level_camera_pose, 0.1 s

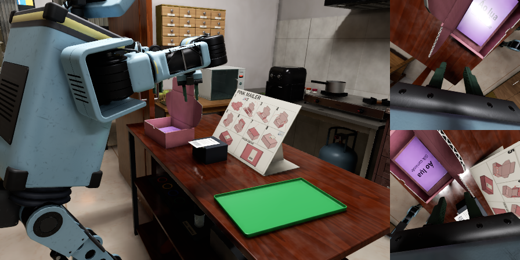R -12 244 1225, 11 98 17, 99 -13 10, 40. L -201 256 1471, 4 100 1, -57 3 -82, 38. Base. Camera 481, 1 31 95, 100 -2 0
R497561556511598517599487510040 L450564618504600501443503418038 B500500500

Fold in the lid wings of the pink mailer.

R503558557502600509592494539040 L456561622502600500427502432038
